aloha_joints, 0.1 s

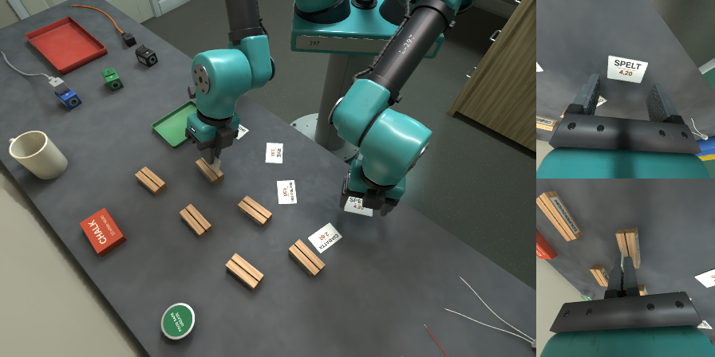R joints 9 41 103 -64 33 -3, 688 -396 865, 22 -21 -95, -69 66 -30, 1. L joints -24 72 57 -21 61 27, 765 -64 843, 0 -1 -100, 15 99 0, 72. Camera 1085 -234 1412, -53 -5 -84, -9 100 0
[-0.425, 1.252, 0.994, -0.359, 1.070, 0.479, 0.77, 0.149, 0.720, 1.801, -1.110, 0.573, -0.044, 0.01]

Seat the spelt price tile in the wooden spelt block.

[-0.424, 1.255, 0.999, -0.361, 1.063, 0.481, 0.77, 0.162, 0.716, 1.820, -1.157, 0.555, -0.005, 0.00]
